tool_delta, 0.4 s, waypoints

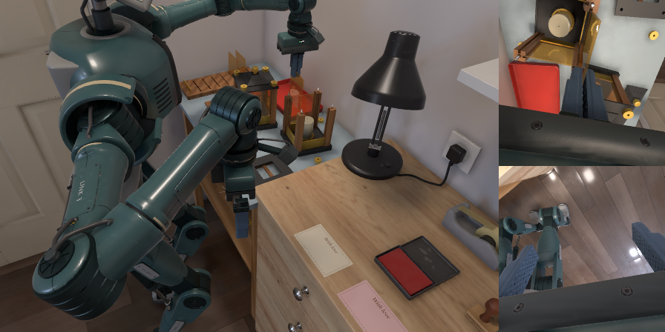R -21 522 473, 0 100 -1, 13 -1 -99, 110. L 138 550 1039, 0 100 0, -96 0 -29, 2. Base. Camera 1597, 0 67 75, 100 0 0

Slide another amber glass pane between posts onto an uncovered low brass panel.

L500500507500500500498 B500500500
